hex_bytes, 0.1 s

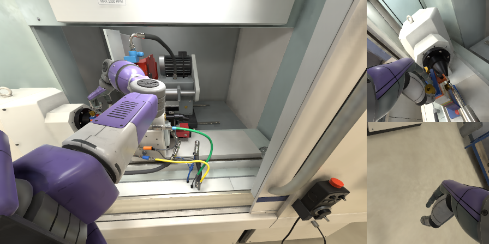R 331 818 -269, -32 88 -36, 90 39 16, 13, tips 14 27 125, 15 67 125, 6 44 74, -10 40 66. L -395 276 554, 0 100 0, 100 0 9, 22, tips 15 -27 125, 24 -64 126, 6 -66 125, -10 -40 66. Base. Head 37 31. Camera 1458, 0 52 85, 100 0 0

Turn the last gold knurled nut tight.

800800800800800800DC0800800800800800800800800800800800800800800800800800800F0F80D7847D37FC8497EA8018167E68007F37E5800800800800800
